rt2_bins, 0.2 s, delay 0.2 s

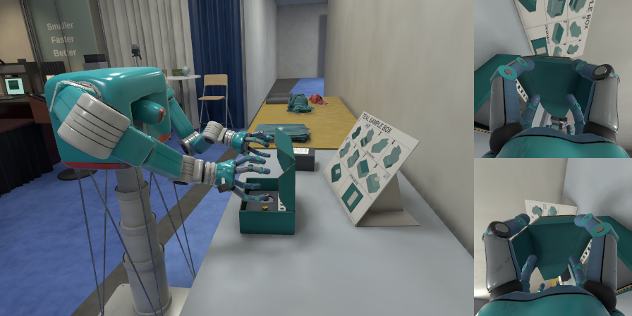R 528 -252 985, 96 20 -20, -28 65 -70, 90, tips 0 -52 123, 50 0 124, 0 51 123, -52 0 123. L 529 15 980, 94 -23 -24, 33 63 70, 74, tips 0 45 123, 45 0 124, 0 -42 123, -41 0 123. Base. Camera 583 -1006 1319, -15 93 -34, 99 14 -5

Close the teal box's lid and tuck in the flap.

0 136 111 136 120 148 143 72 128 128 128 128 128 128 128 128 128 128 128 128 137 144 137 135 150 115 73 128 128 128 128 128 128 128 128 128 128 128 128 128 128 128
